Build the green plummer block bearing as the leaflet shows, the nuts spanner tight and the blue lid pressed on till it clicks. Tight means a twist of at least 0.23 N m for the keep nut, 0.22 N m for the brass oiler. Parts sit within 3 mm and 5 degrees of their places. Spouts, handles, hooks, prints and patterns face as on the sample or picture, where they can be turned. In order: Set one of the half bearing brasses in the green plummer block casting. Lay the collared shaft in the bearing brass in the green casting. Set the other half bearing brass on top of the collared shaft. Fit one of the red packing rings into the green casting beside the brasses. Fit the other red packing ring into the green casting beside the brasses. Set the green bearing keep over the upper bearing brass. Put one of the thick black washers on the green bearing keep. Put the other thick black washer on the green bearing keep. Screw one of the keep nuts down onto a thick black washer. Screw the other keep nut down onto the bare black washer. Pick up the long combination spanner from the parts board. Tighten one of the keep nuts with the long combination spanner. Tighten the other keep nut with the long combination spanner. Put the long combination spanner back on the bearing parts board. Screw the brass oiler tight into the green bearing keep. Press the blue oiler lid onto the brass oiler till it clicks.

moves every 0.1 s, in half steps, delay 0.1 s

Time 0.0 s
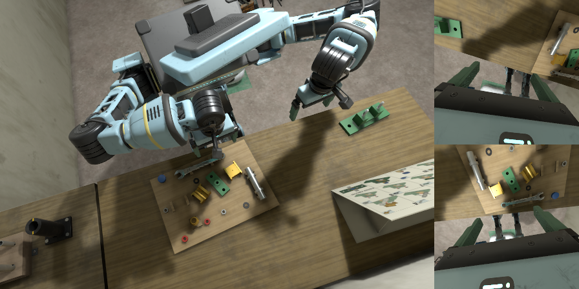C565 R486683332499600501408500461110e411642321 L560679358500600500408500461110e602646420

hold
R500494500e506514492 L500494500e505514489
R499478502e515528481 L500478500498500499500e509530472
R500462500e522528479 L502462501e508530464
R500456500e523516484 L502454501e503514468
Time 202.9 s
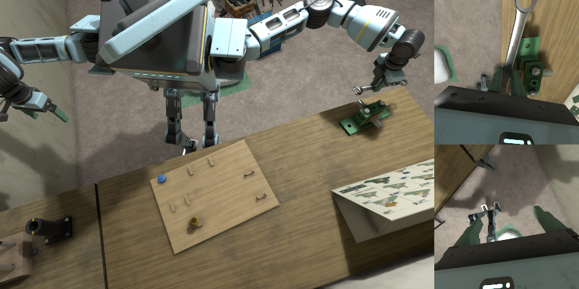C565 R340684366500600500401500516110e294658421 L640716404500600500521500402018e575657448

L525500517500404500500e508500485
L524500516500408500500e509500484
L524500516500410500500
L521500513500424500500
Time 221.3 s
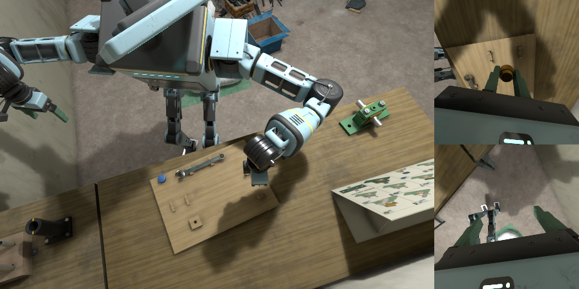C565 R340684366500600500401500516110e294658421 L520712316500600499507499400029e573674371

L612494567500450500500
L610494566500450500500
L610494566500450500500e516458621
L612494567500450500500e504464613
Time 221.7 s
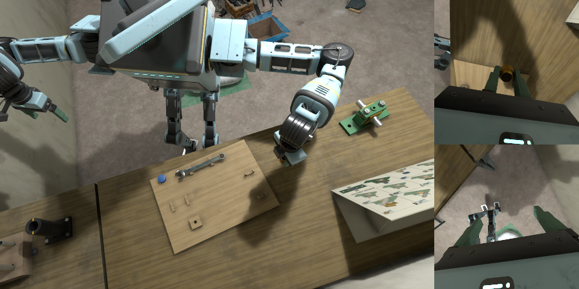C565 R340684366500600500401500516110e294658421 L545710331500600500545500411029e583664399

L612494567500448500500e495466605
L610494566501450501500e489468594
L611492564500450500500e485476583
L613492566501448499500e483482573
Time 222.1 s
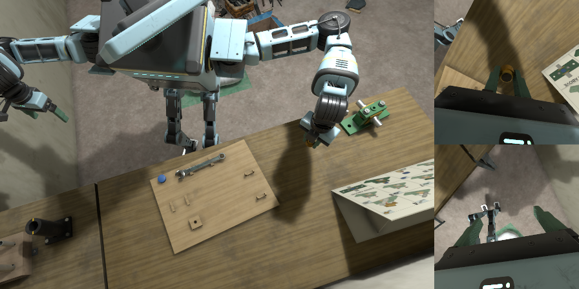C565 R340684366500600500401500516110e294658421 L570709345499600500575500434029e583656423

L610494566501450499500e484486558
L613494566500450500500e484488548
L613494566500450500500e485490541
L611494564501450499500e490494526
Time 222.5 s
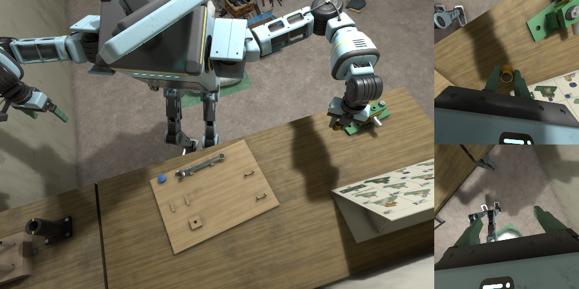C565 R340684366500600500401500516110e294658421 L595708360499600500595501468029e579653436

L611494564501450499500
L613494566500450500500
L607496563499452499500
L598502555500456497500
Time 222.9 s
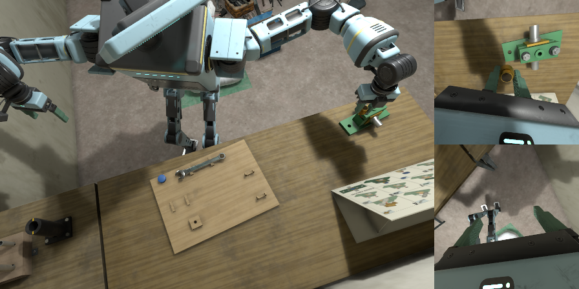C565 R340684366500600500401500516110e294658421 L620707375499600500600501506029e577652440

L572516540501468499500
L539532519501484499500
L513532503501494499500
L501516499
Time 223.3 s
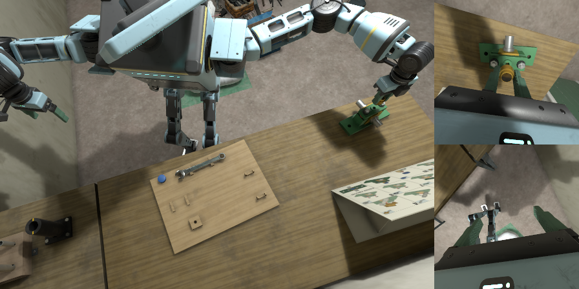C565 R340684366500600500401500516110e294658421 L636710384500600500595500530029e579653437

hold
hold
hold
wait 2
L501504499
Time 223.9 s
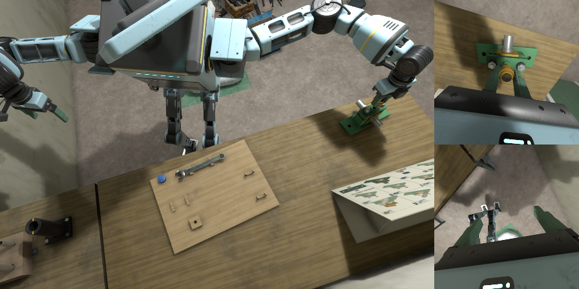C565 R340684366500600500401500516110e294658421 L636712384500600500595500531029e579654437

L503508497
L501510499
L500510500
L500510500
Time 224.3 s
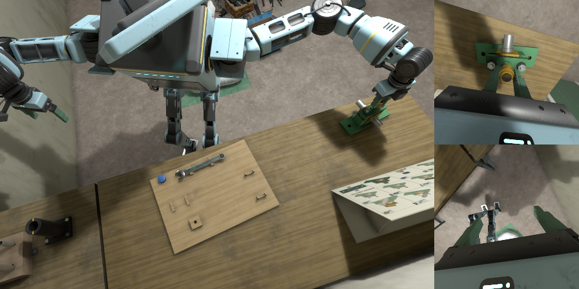C565 R340684366500600500401500516110e294658421 L636714384500600500595500531029e579654437

L500508500
L500508500
L500500500
hold
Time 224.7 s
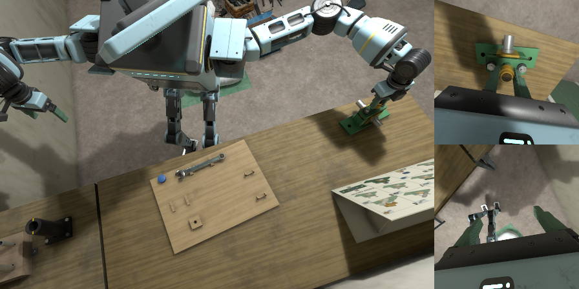C565 R339684366500600500401500516110e294658421 L636715384500600500595500531029e579655437

hold
hold
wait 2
L501500499499548501500
L501500499500594500500
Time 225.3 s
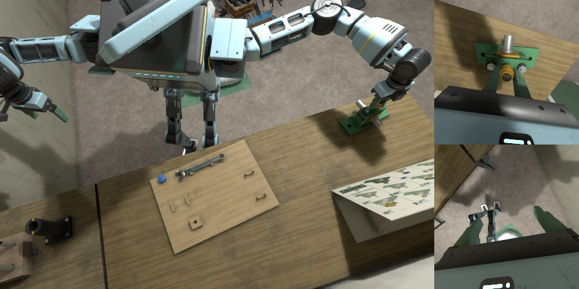C565 R340684366500600500401500516110e294658421 L636715384500600500595500531029e579654437

L501500499500610500500
L501500499500612500500
L503500500500612500500
L503500500500612500500e501514501
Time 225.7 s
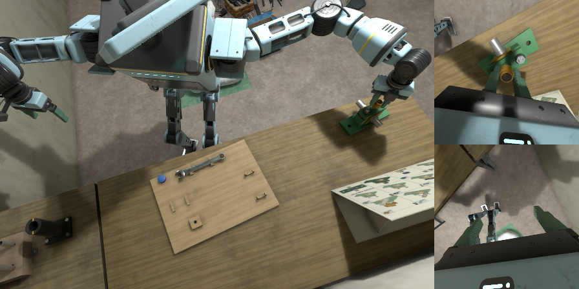C565 R339684366500600500401500516110e294658421 L636715384500600500590500456029e579656437

L503500500500612500500
L501500499500614500500
L501500499500612500500
L501500499500612500500
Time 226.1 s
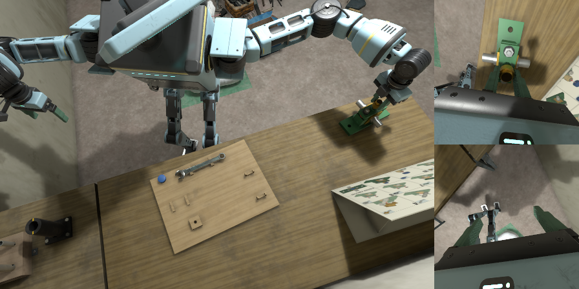C565 R339684366500600500401500516110e294658421 L636715384500600500526500403029e579658437

L501500499499612499500
L501500499499614499500
L501502499500612500500e500512500
L501502499499612499500
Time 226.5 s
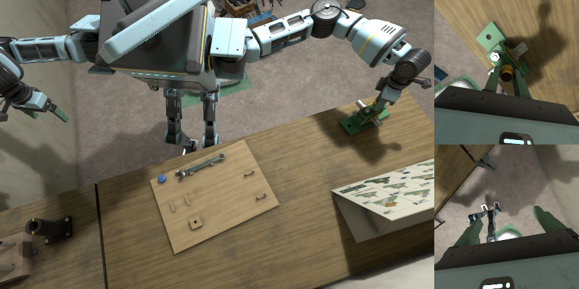C565 R340684366500600500401500516110e294658421 L636715384500600500445500417029e580658437

L501502499499614499500
L501502499500612500500
L501502499499612499500
L501502499499614499500
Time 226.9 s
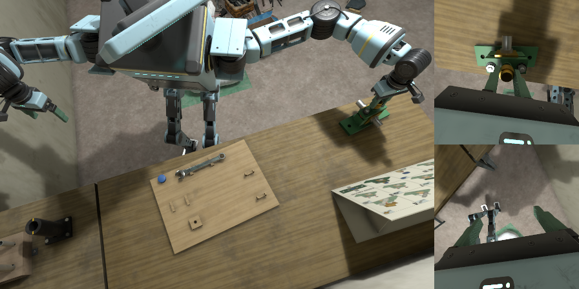C565 R339684366500600500401500516110e294658421 L636715384500600500401500486029e580660437

L500502500500614500500e501512501
L500502500499614499500
L500502500499614499500
L500502500499614499500
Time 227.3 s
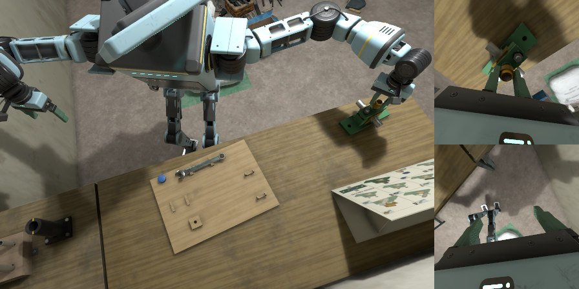C565 R340684366500600500401500516110e294658421 L636715384500600500424500565029e580662438

L500502500499612499500
L500502500499612499500
L501502501499612499500
L501502501499604499500e500512503
